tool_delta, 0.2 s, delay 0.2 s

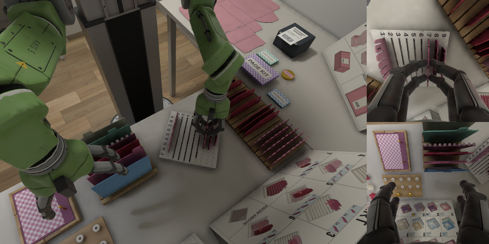R -177 425 110, 0 100 0, 83 0 56, 126, tips 18 -74 147, 18 74 147, -18 74 147, -18 -74 147. L 97 586 332, -1 100 -9, 98 -1 -20, 1, tips 19 9 146, 18 -8 145, -18 -8 146, -18 9 146. Base. Camera 654, 3 86 51, 100 -4 0

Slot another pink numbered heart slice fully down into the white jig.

R500500500 L499500489500500500510t500503500i500496501m500495500r500504501 B500500500
